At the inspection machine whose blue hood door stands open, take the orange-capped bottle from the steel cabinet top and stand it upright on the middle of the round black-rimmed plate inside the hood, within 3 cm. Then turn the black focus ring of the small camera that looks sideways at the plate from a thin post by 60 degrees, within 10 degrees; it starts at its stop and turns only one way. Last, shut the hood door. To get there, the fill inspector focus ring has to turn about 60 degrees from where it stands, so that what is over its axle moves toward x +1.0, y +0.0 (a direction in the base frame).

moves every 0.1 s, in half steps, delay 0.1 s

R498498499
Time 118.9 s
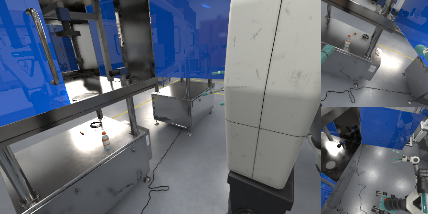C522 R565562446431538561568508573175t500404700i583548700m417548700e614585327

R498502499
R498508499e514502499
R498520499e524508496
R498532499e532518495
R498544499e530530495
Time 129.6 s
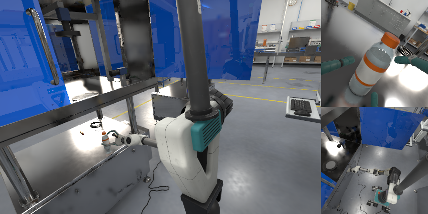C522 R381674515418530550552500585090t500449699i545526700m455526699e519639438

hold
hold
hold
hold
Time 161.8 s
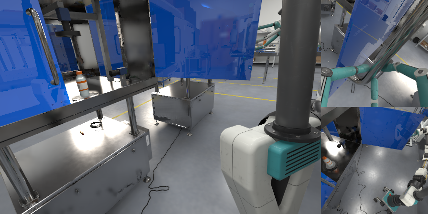C522 R616513476415547523526500596024t500482700i516510699m484509700e685547402

R497496497t500514495i483489493m517489493
R496496493t500516495i482488493m517488493
R490496476t500517495m512488495
R481496453500498500500t500518494i488488494m508487496
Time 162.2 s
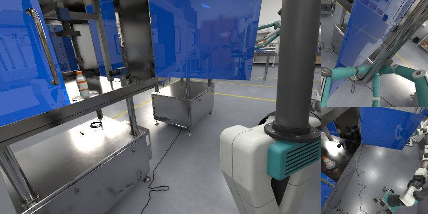C522 R615513476415547523526500596014t500483699i509509698m493508697e685547402

R463496422t500516495i490487495m507487496
R449496397500496498500i491486495m506486496
R435496380
R425496372500496498500t500516495i494487496m504486497
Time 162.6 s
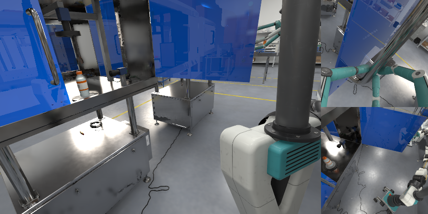C522 R610513465415548523526500597014t500482699i508508697m492508697e688549399

R418498371500496500500t500515495i496488497m503487497
R412498373500494500500t500515495i498489497m501489498
R405498376t500515495i500490498m499490499
R402498379i501490499
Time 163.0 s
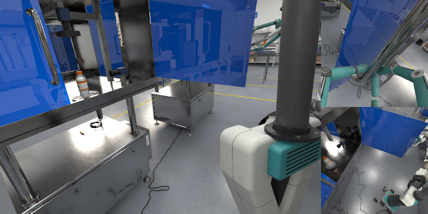C522 R597513446415548522524499597014t500481700i508506697m492506697e691552394

R397498385t500517494i500489498m501489498
R393498387498496499500t500519493i498488497m503487497
R388498393i499488497e486474518
R383498396t500520493i499487498
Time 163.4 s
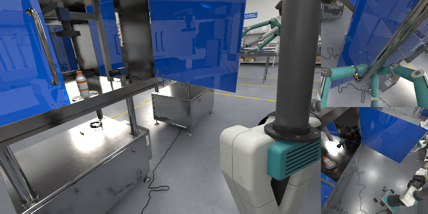C522 R581513429415548521524500597013t500481699i507506696m491506697e690550395

R380498401m503487497
R377498406i500487498
R374498410
R371498415e441426547
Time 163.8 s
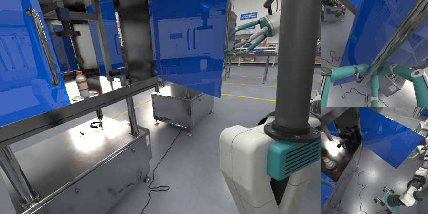C522 R562513415415549520524500597013t500481699i508505697m491506697e685542401

R366498421e432416545
R363498425500498500500
R358498431i500489498
R357498435500500498500
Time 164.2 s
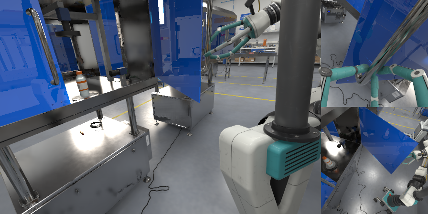C522 R542513404415549520524500597013t500481699i508505697m491506697e674529409

R353498442e389402534
R352498447e384404523
R350498455502500500500t500514495i496495498e380410516
R349498462500502500500i496497498m503485497e377416508
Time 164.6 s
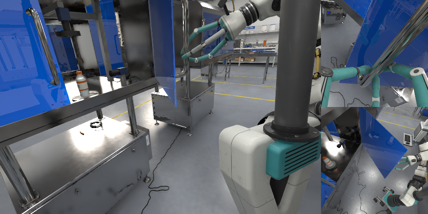C522 R522513398416550521524500597012t500486698i511502697m491509697e656512415

R347498470t500511496i497498499e371424504
R347498477500504502500t500509497i498499500m502486498
R344498483500504502500i499499500
R343498490t500507498i500501500m501487498
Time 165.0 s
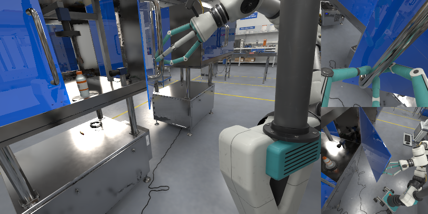C522 R496513393417551522526500597010t500488697i509502697m491509698e635498416

R343498498500504500500t500505498i502502500m500489498e366460488
R343498506500506500500t500503500i503503501m499491499
R345498512t500500501i499502500m501496499
R346498520502506501500t500502500i496500499m503495498
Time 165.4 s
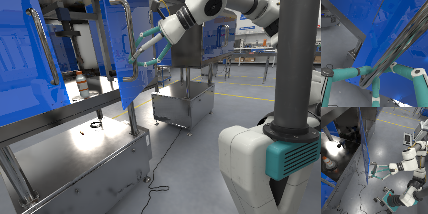C522 R473513394418551524528500596012t500488698i511504698m490509698e614490414

R346500526502506501500t500501500i497500499m502495499
R348500534502508501500t500502500i499500500
R349498540500508502500t500501500i501501501m500496500e372512481
R352498545500508502500t500498501i502501502m498498501e376518478
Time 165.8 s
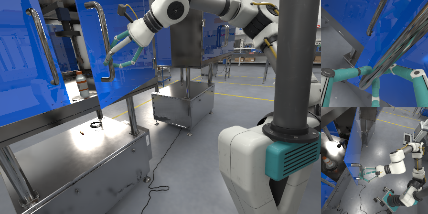C522 R453513397418552526530500595008t500488698i508504697m492508697e592489411

R364498551500508502500t500495501i506503502m493502502
R377498552502508500500
R398498547502508501500m496502501
R417498540i503502501
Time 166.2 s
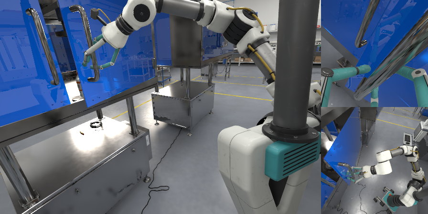C522 R429513406420552529535500594018t500484699i513507699m486508699e573492408

R435498530500504502500
R452498524500504502500m501500500
R461498519
R469498516
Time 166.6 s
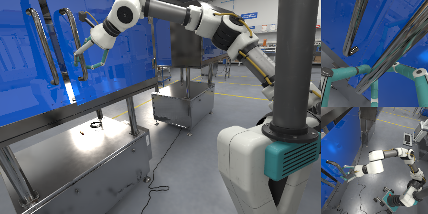C522 R419513412421552531537500593020t500484699i515508699m486508699e563496405

R478498509
hold
hold
hold
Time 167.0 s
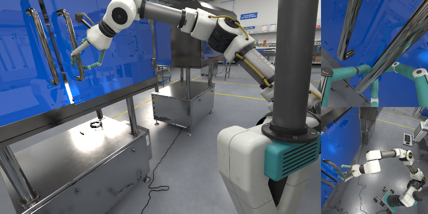C522 R416513414421552532537500593020t500484699i515508699m486508699e559498404

hold
hold
hold
R501500498
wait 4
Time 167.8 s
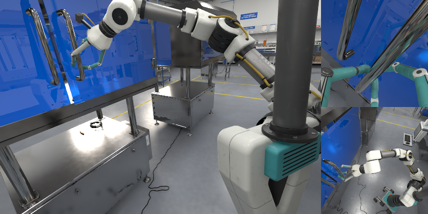C522 R416513414420551532537500593020t500484699i515508699m486508699e559498405

R494498501
R489498505
R483498508
R480500509
R480500509
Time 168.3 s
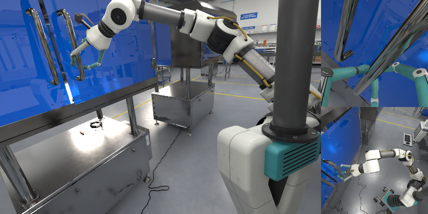C522 R415513415420552532537500593020t500484699i515508699m486508699e558499404

R480498511
R482498510
R484498510
hold
